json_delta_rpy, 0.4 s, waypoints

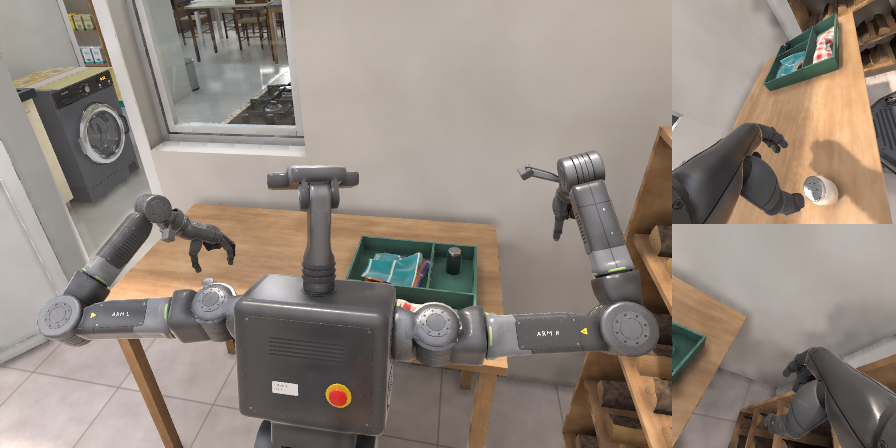R 452 -498 983, 0 0 -100, 97 -26 0, 39, tips 15 9 124, 15 84 126, 6 43 74, -10 41 66, -22 39 59. L 346 359 875, 1 0 -100, -57 82 -1, 69, tips 15 -5 125, 23 -89 126, 6 -89 126, -10 -40 66, -22 -39 60. Base. Camera -551 -209 1605, 82 21 -53, 20 -98 -6

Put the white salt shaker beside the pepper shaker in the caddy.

{"right": {"position": {"x": 0.0, "y": -0.1, "z": -0.3}, "thumb": {"thumb_x": 0.1, "thumb_y": 0.8, "thumb_z": 0.0}, "index": {"index_x": 0.0, "index_y": 0.2, "index_z": 0.0}, "middle": {"middle_x": 0.0, "middle_y": -0.1, "middle_z": 0.0}, "ring": {"ring_x": 0.0, "ring_y": 0.0, "ring_z": 0.2}, "little": {"little_x": 0.6, "little_y": 0.1, "little_z": -0.2}}, "left": {"position": {"x": -19.9, "y": 15.3, "z": -9.8}, "rotation": {"roll": 0.1, "pitch": 0.2, "yaw": 0.0}, "thumb": {"thumb_x": 0.1, "thumb_y": 0.3, "thumb_z": 0.0}, "index": {"index_x": 0.0, "index_y": -0.2, "index_z": 0.0}, "middle": {"middle_x": 0.0, "middle_y": -0.2, "middle_z": 0.0}, "ring": {"ring_x": 0.0, "ring_y": 0.1, "ring_z": 0.0}, "little": {"little_x": 0.1, "little_y": 0.0, "little_z": 0.1}}, "base": {"forward": 0.0, "left": 0.1, "turn_left": 0.0}}
